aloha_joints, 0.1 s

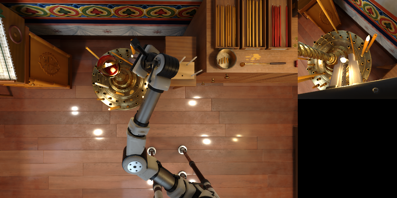R joints -54 106 72 75 114 103 -72, 853 255 466, 31 49 -82, 84 -54 0, 7. Torso joints 666. Base. Camera 683 211 1173, 1 -2 -100, -4 -100 2
[-0.951, 1.849, 1.262, 1.316, 1.992, 1.791, -1.257, 0.06, 0.666, 0.000, 0.000, 0.000]

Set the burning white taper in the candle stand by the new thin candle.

[-0.954, 1.842, 1.265, 1.325, 1.995, 1.788, -1.263, 0.00, 0.666, 0.000, 0.000, 0.000]
